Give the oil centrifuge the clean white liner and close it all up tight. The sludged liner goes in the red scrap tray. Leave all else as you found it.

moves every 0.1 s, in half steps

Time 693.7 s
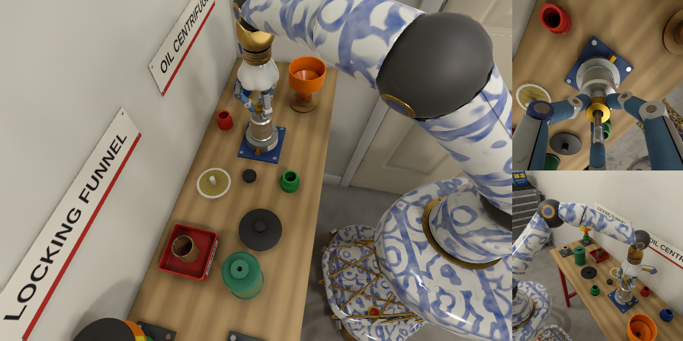C559 R493630370499600500597501475023t500481646i517510646m483510646e538548304

R500496498500604500500t500515493i481491489m519488489
R500496498500578500500t500505498i493497497m507496497
R500496498500550500500t500499500i500501500m499500500
R500496498500526500500t500499500i500501500m499500500
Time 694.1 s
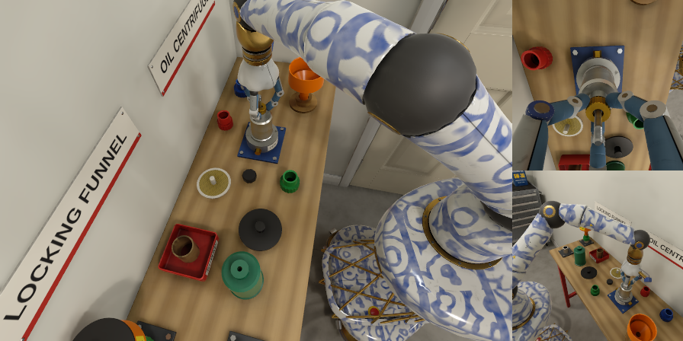C559 R493630370499600500566501425025t500480647i518510647m482511647e535551302

R500496498500504500500t500499500i501501500m498500500
R500498500500458500500t500498499i501501499m498501499
R500500500500412500500t500495499i503503499m495503499
R502500500500392500500t500493500i505504500m495503500e516486514
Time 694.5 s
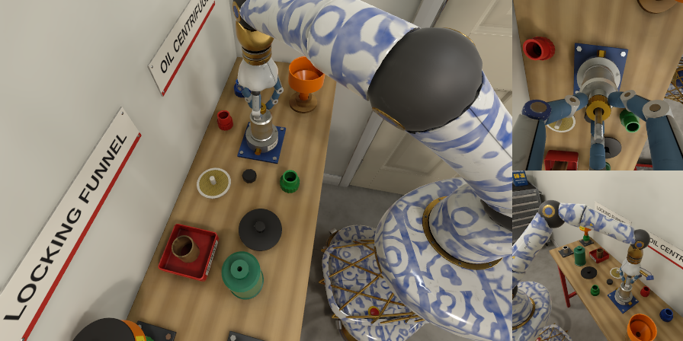C559 R493629370499600500585501447031t500477646i521512646m480512646e536549303

R502500500500390500500i506504500
R500500500500388500500i503502500
R500500502500388500500i501500500
R500500500500390500500
